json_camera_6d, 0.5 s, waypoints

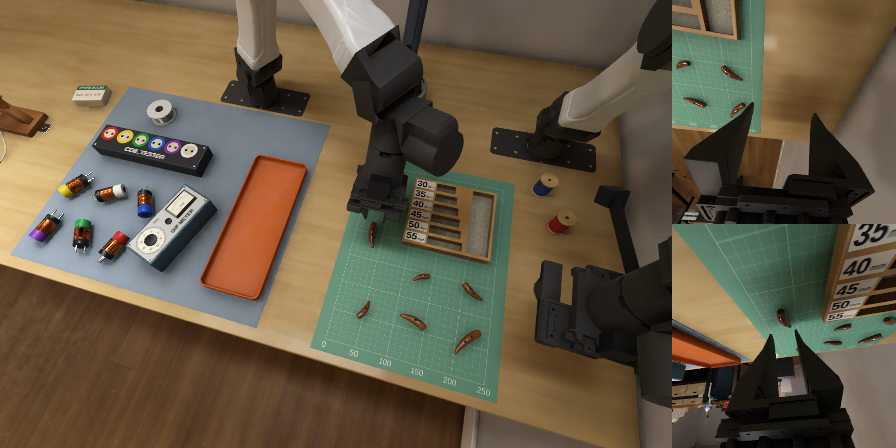R 69 -16 605, -11 81 58, 96 23 -14, 28. L 315 96 472, 3 44 90, 94 28 -17, 75. Camera 588, -5 -43 -90
{"right": {"position": [0.069, -0.016, 0.605], "rotation": [0.244, -0.546, 0.801, 0.964, 0.228, -0.138], "gripper": 0.028}, "left": {"position": [0.315, 0.096, 0.472], "rotation": [0.328, -0.852, 0.408, 0.944, 0.280, -0.174], "gripper": 0.075}}

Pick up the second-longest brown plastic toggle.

{"right": {"position": [0.068, -0.014, 0.611], "rotation": [0.247, -0.546, 0.800, 0.962, 0.237, -0.135], "gripper": 0.024}, "left": {"position": [0.315, 0.096, 0.472], "rotation": [0.328, -0.852, 0.408, 0.944, 0.280, -0.174], "gripper": 0.075}}
